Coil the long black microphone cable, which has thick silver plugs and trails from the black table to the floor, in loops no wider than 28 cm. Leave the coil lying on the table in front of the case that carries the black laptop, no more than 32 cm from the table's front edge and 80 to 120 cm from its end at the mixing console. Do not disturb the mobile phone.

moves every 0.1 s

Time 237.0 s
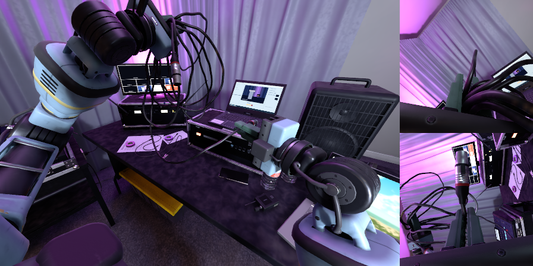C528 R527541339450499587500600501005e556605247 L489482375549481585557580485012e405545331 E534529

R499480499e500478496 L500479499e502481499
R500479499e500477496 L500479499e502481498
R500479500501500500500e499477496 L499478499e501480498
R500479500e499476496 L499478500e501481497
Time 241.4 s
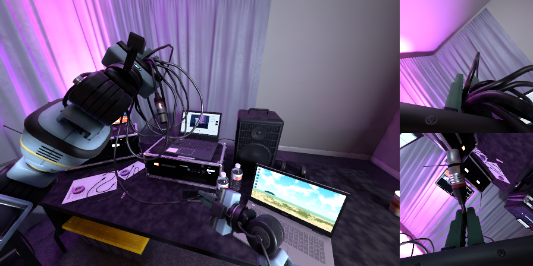C523 R502598345430517569467578447005e556629245 L470488366515459590566572521013e401559315 E514523

R497550492487504510500 L526495485508500496500
R495549494487503509500e494509475 L526495484508500496500
R495548494487503509500e507507481 L527494484507500496500
R496548494488503510500e507506483 L528495484507500497500
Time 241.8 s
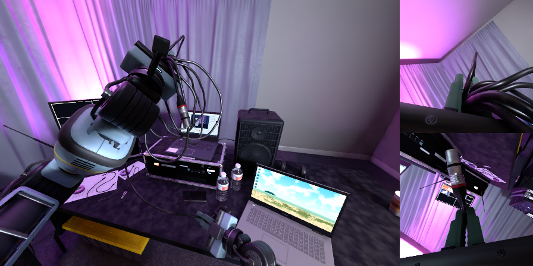C523 R500620342431520569453561435005e555633234 L482486359513449585570566528013e413561320 E514523

R495549494488503510500e499505482 L527495484508500497500
R494548494488504510500e496504485 L526495485508501496500
R494547494488504510500e505503490 L526494485508501496500e527500506
R495548494488503510500e507502494 L527495484508500496500e527499505
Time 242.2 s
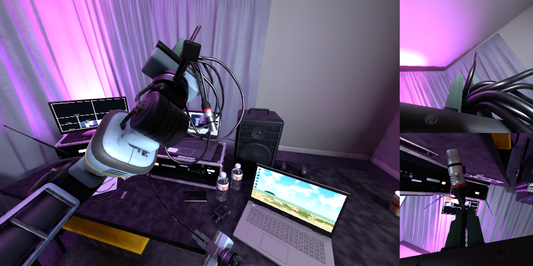C523 R497642340431522569442540429005e555635227 L494484352512439578573559535013e425562323 E514523

R496548494488503510500e501501496 L528495484507500496500
R495549494487503510500 L527495484507500496500
R494545494488503509540 L524495484507500497500
R497527496493502505540 L514497491505500498500
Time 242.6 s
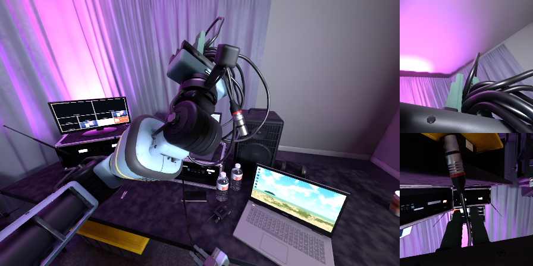C523 R495662337431524568434518427021e554635226 L505483346509431572576552540012e437562324 E514523

R500509498498501502535 L505498497
R500500500
L499499500
hold
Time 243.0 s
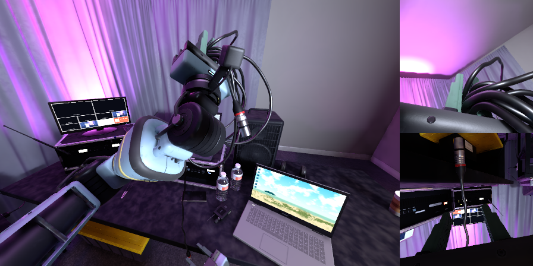C523 R495662337431524568434517427049e554635226 L506483346509431572576551540013e439562324 E514523

hold
L500499500501500499500
hold
hold
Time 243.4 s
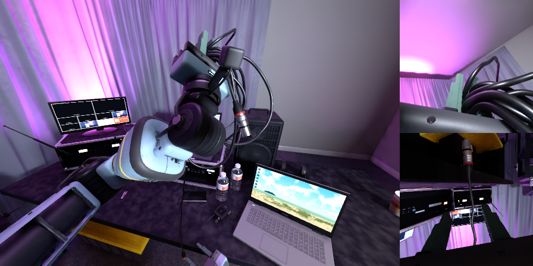C523 R495662337431524568434517427049e554635226 L506483346509430571576551540013e439562324 E514523

hold
hold
L499498500
hold
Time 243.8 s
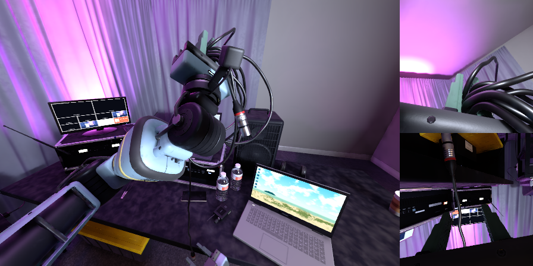C523 R495662337431524568434517427049e554635226 L506482346509430571576551540013e439562324 E514523

hold
hold
hold
R511489489
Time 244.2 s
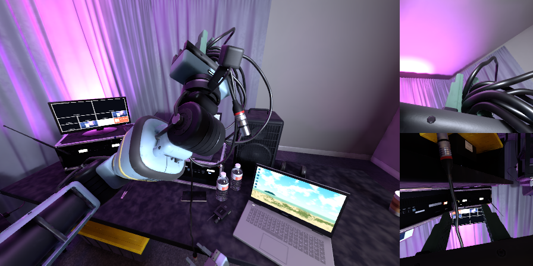C523 R496661336431524568434517427049e554635226 L505482346509430571576551540013e439562324 E514523

R522479478
R527475475501500499500
R527473477502499498500
R528468481505498494500
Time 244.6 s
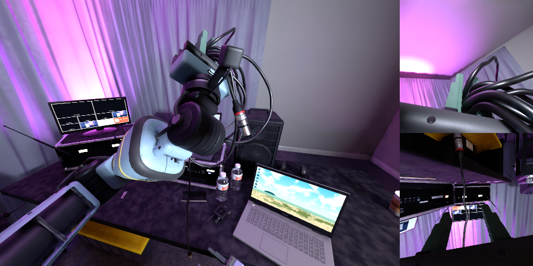C523 R507650326431525568435521427049e561637214 L505482346509430571576551540013e439562324 E514523

R529464486510497490500
R531460489513496487500
R532458490514496485500e534496496
R531457491515496485500e536495499
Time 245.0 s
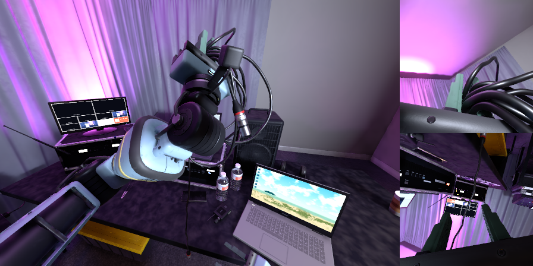C523 R521632321433526569446547430049e573636210 L506482346509430571576551540013e439562324 E514523

R531458492515496485500e536493501
R531458492515496485500
R531457491515496485500
R531458491515496485500
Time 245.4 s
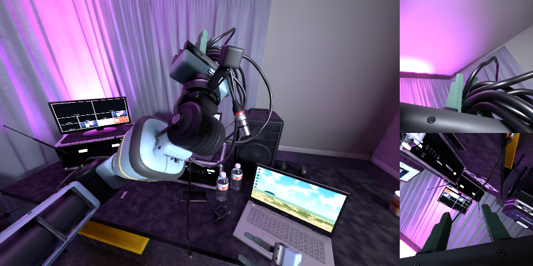C523 R535613317435525571464572441049e589632210 L505482346509430571576551540013e439562324 E514523

R531458491515496485500
R531458491515495485500e543479506
R530457492516495484500e543475506
R527455495519494481500e540472509 L500499499
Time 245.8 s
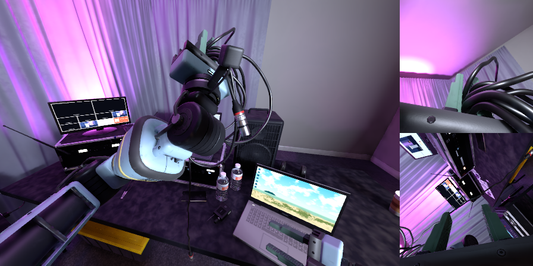C523 R549594313436524573488591460049e607623212 L505482346509430571576551540013e439562324 E514523

R522453497522493477500e537470513
R518452500526492474500e535468517
R517449502528491472500
R516448502529490471500
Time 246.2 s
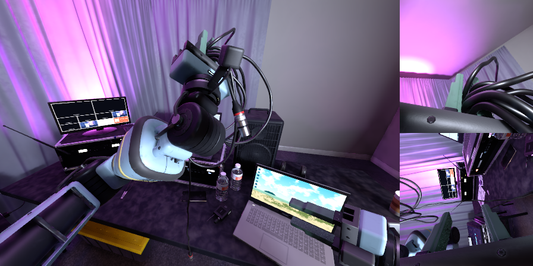C523 R557572313436522573531595499049e623609219 L505482346509430571576551540013e439562324 E514523

R516449502529490471500
R516449503529490471500
R516449503530490471500
R516449502530491471500
